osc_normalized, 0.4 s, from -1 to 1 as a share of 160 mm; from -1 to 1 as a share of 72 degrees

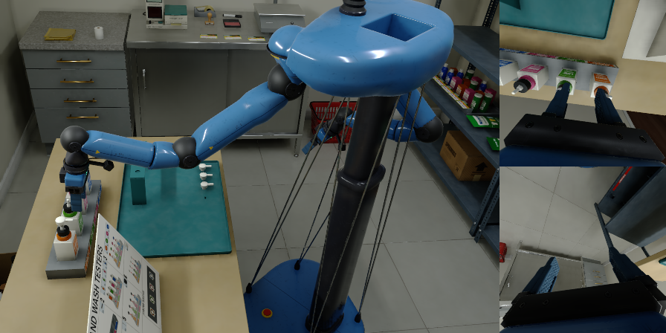R 211 -215 78, 52 0 -85, 0 100 0, 94. L 412 743 205, 8 5 -100, -73 69 -2, 48. Base. Camera -662 1274 1160, 51 -63 -58, -74 -66 7

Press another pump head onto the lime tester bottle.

[0.000, 0.000, 0.000, 0.000, 0.000, 0.000, -1.00, 0.022, -0.632, -0.204, 0.037, 0.012, 0.085, -0.02, 0.000, 0.000, 0.000]
